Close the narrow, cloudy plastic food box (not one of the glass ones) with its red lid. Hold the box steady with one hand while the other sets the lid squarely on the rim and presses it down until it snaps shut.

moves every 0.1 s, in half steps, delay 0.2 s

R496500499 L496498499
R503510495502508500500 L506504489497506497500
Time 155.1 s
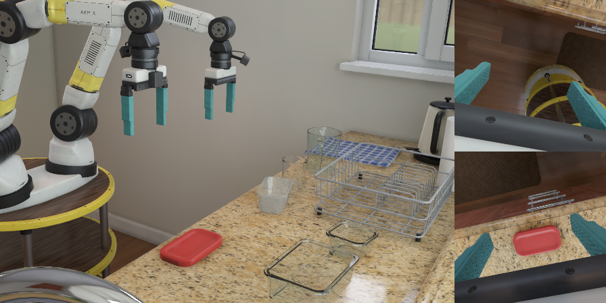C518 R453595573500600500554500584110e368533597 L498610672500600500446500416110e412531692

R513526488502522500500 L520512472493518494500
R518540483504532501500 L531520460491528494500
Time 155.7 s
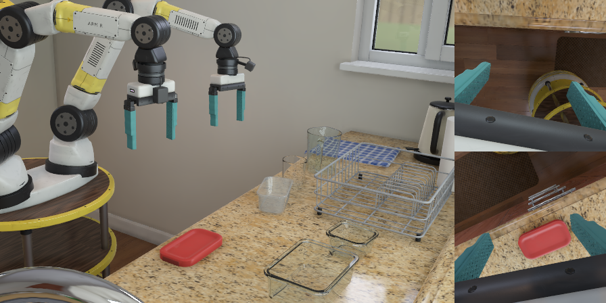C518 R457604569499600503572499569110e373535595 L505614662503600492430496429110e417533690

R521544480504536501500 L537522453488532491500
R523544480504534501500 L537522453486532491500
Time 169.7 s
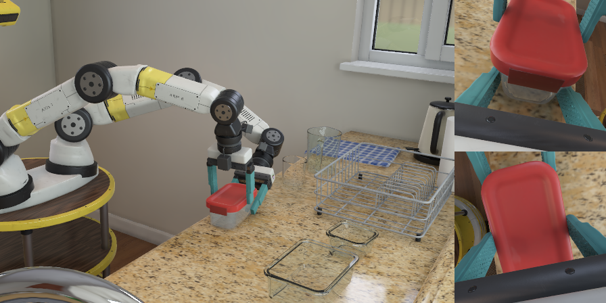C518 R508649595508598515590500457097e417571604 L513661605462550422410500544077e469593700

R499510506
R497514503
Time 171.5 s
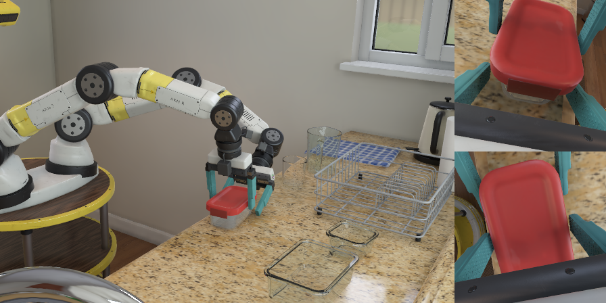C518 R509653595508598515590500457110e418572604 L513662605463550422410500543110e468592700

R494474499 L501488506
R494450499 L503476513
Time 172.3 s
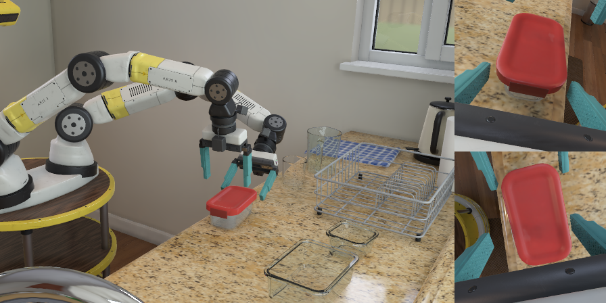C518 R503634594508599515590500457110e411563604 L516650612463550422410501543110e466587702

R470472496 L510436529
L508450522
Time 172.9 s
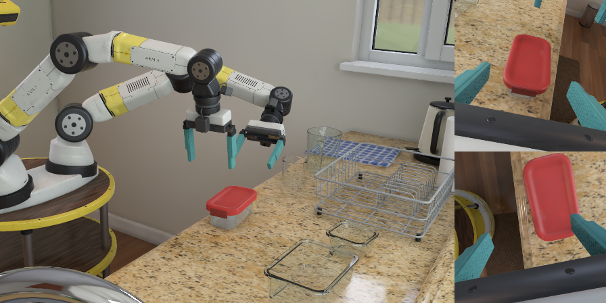C518 R494623593508599515590500457110e402553604 L521632621463550422410500543110e464582703

hold
hold
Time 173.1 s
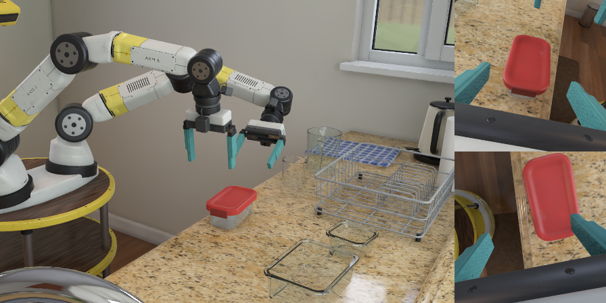C518 R494623593507599515590500457110e402553604 L521631621463550422410500543110e464582703

hold
hold
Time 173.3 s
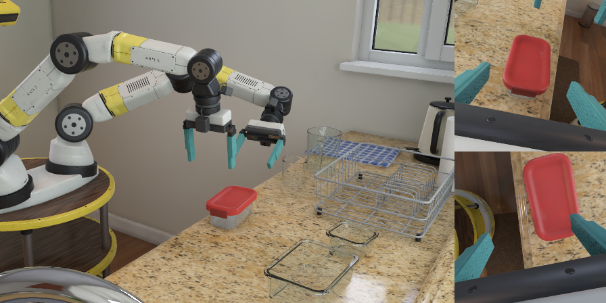C518 R494623593507599515590500457110e402553604 L521631621463550422410500543110e464582703

hold
hold
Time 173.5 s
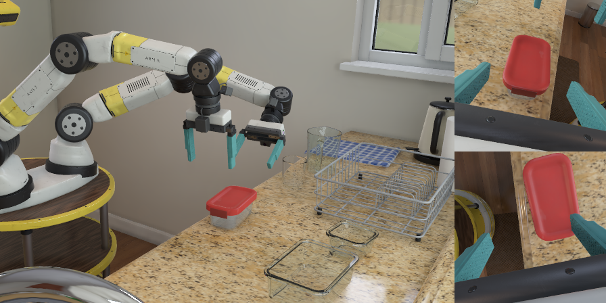C518 R494623593507599515590500457110e402553604 L521632621463550422410500543110e464582703

hold
hold
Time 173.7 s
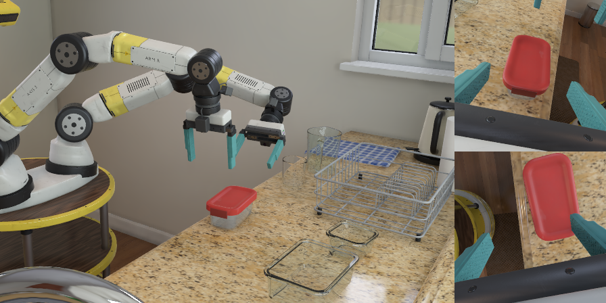C518 R494623593507599515590500457110e402553604 L521632621463550422410500543110e464582703

done
